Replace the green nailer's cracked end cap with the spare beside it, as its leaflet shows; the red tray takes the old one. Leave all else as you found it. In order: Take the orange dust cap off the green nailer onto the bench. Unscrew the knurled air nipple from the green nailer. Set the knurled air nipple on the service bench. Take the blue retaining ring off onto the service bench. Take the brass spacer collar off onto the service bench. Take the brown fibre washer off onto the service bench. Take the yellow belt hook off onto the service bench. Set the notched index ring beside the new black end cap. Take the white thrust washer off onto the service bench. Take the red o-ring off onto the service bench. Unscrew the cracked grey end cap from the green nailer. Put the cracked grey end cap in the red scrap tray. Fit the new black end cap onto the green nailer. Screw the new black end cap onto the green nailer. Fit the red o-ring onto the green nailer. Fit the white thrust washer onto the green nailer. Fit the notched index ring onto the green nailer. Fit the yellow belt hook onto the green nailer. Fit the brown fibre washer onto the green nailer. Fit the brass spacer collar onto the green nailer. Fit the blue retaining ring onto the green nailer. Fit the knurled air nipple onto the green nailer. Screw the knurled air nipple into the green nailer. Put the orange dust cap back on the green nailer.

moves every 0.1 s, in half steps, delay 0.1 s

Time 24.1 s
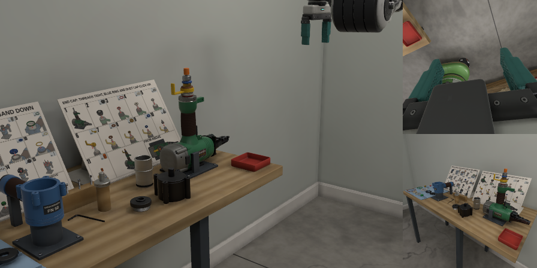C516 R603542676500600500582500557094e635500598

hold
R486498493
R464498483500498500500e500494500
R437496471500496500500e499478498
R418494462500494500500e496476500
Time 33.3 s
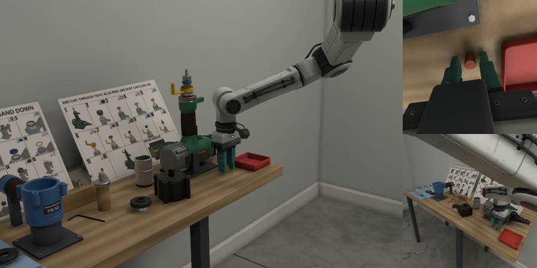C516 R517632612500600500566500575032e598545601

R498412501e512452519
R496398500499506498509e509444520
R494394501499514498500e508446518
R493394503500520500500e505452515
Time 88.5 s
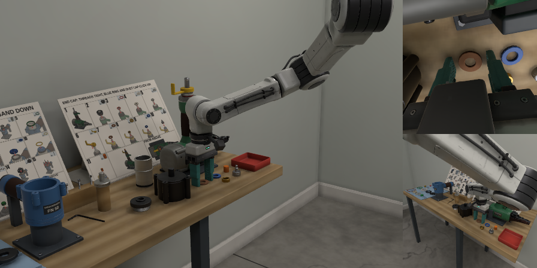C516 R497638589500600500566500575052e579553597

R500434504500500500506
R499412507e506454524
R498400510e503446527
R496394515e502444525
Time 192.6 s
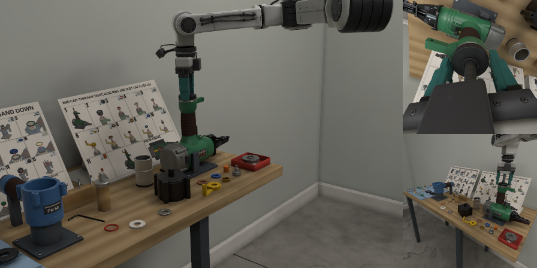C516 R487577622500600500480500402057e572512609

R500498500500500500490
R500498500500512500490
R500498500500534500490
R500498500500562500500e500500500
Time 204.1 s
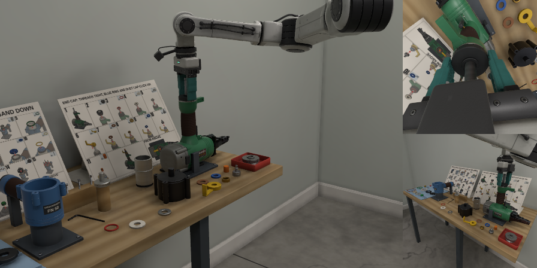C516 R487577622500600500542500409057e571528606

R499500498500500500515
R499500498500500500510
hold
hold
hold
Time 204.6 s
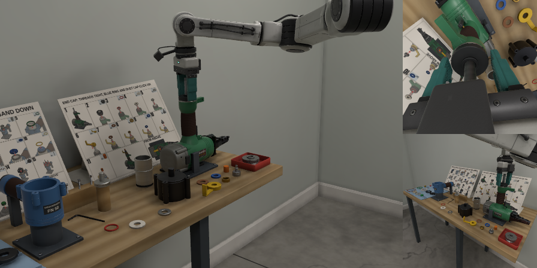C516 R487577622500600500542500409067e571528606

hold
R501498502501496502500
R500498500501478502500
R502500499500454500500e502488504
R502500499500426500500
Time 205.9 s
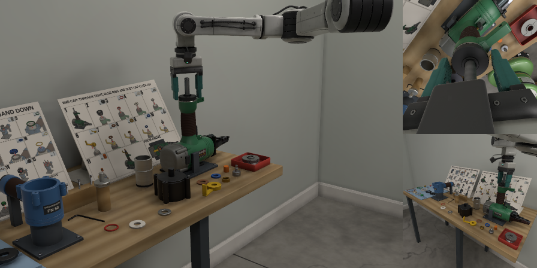C516 R487577622500600500588500547067e572521608

R500498500500390500500e499484503
R502500499500392500500
R502498499500392500500e499484503
R500498500500392500500
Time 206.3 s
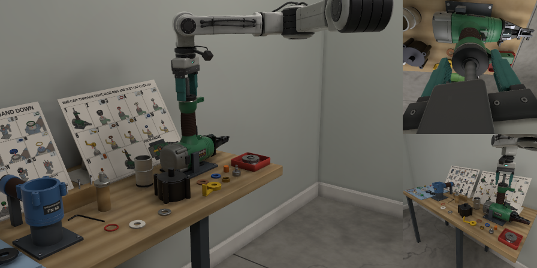C516 R487577622500600500527500596067e572518608

R499498498500392500500
R499502498500390500500e498492501
R500500500500390500500
R501498502500392500500e503488501
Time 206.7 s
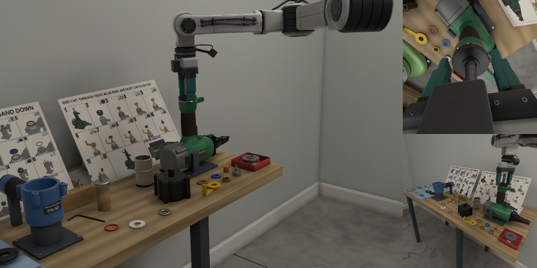C516 R487578622500600500449500586067e572516608

R500498500500392500500
R500498500500392500500e498490501
R499500498500390500500
R502500499501390502500e501494502
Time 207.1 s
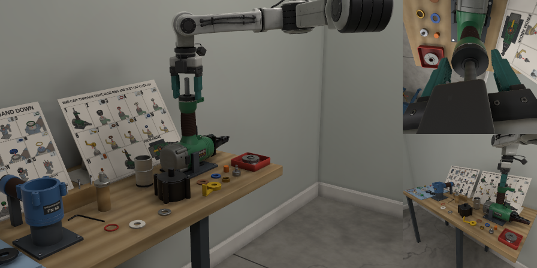C516 R487577622500600500403500523067e572514609

R502500499500392500500
R501498502500392500500e498490501
R498498501500392500500
R500498500500392500500e500494500
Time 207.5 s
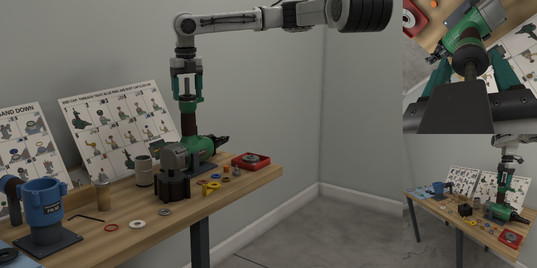C516 R487577622500600500416500446067e572513609

R501500497500394500500
R500500500500412500500e504492500
R500500500498438501500
R500498500498466501500
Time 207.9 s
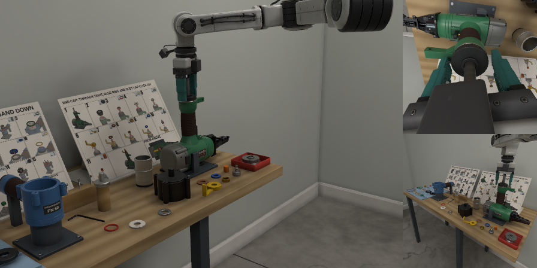C516 R487578622500600500470500404067e572512609

hold
hold
R500500500500502500460
R500500500500500500460
R500498500500500500460
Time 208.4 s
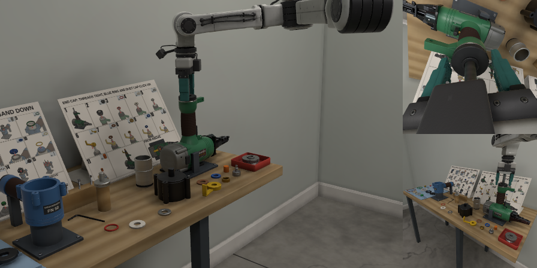C516 R487577622500600500480500402067e572512609

hold
hold
R502500499502500499460
R502500499502504499490
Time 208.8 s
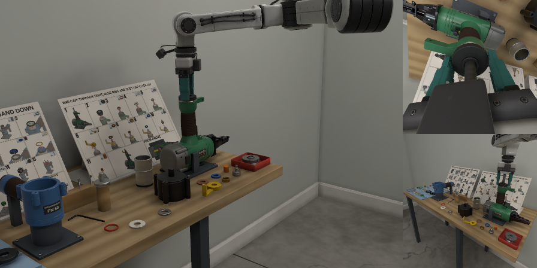C516 R487577622500600500480500402057e572512609

R502500499500522500490
R502500499500544500490
R502500499502572499500e500500500
R502500499500594500500
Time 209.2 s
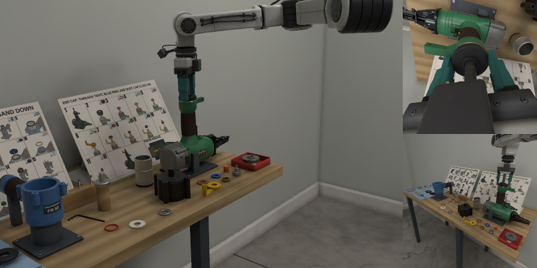C516 R487577622500600500458500409056e572512609

R502500499500602500500e500504500
R502500499499604498500
R501500497499604498500e496500500
R501500497500604500500
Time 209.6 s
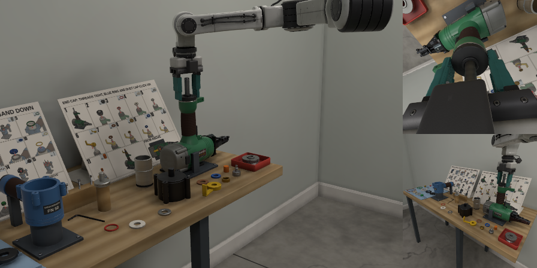C516 R487577622500600500407500463056e572513609

R501500497500604500500
R501500497499606498500e497508499
R499500498499606498500
R499500498499604498500e499506498
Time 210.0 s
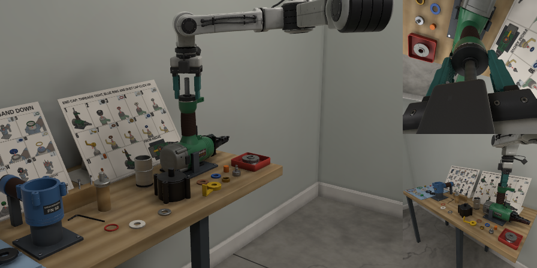C516 R487577622500600500408500538056e572515609

R499500498499604498500
R499500498499604498500e499504498
R499500498498604501500
R500500500498604501500
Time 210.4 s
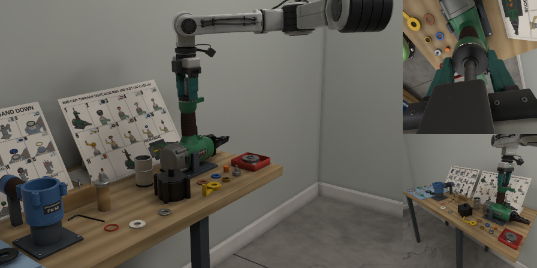C516 R487577622500600501460499592056e572517609

R500500500498604501500e502508499
R499500498498604501500
R499500498498604501500
R499500498498606501500e497508499
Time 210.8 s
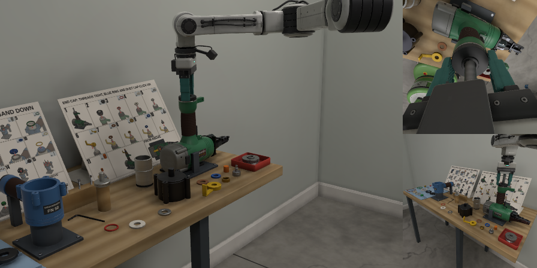C516 R487577622500600501536499593056e572519608

R500500500498606501500
R500500500498600501500
R500500500498584501500
R500500500498568501500e497508499
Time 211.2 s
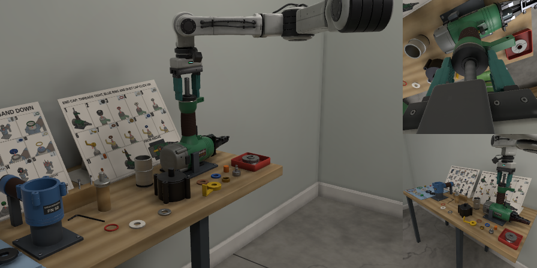C516 R487577622500600500589499545056e572521608

R500500500500560500500
R500500500501558502500
R500500500501560502500
R500500500500560500500e497504499
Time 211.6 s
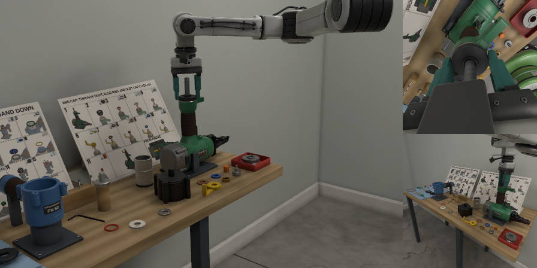C516 R487577622500600500600500505058e572523607

R500500500500540500500
hold
hold
hold
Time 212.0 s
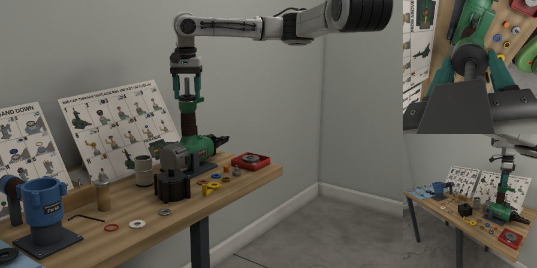C516 R487578622500600500598500483056e572523607

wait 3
R500502500
hold
hold
R500502500500522500500
R500502500500540500500
R500502500498536501500
hold
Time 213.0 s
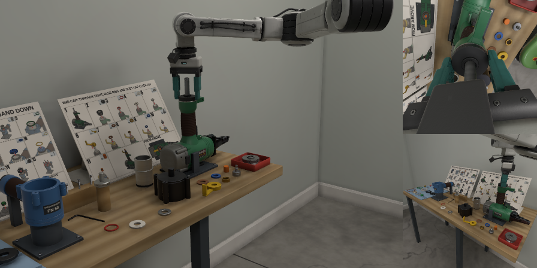C516 R487578622500600500595500469058e572524607

hold
R500500500500506500515
hold
hold
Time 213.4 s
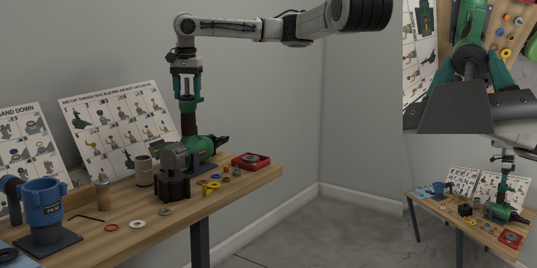C516 R487578622500600500594500466058e572525607

hold
hold
hold
R500496500
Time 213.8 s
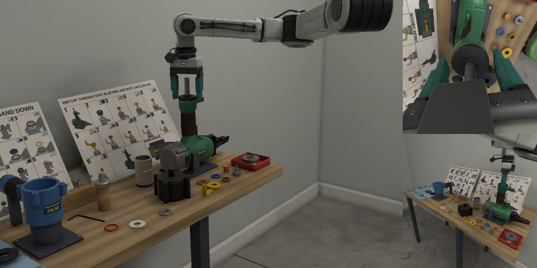C516 R487578622500600500593500464072e572525607

R502474499500496500500
R502446499500488500500e499464507
R500420500500482500500e497450508
R498408496500478500500e496448506
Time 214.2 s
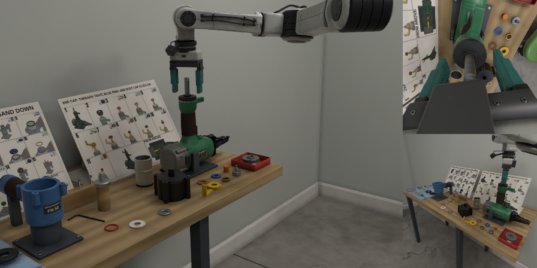C516 R487568622500600500596500471072e572518608

R492422482500478500500e493454503
R484446463500480500500e487452501
R471474438500480500500e475458498
R462496418500478500479e469478494
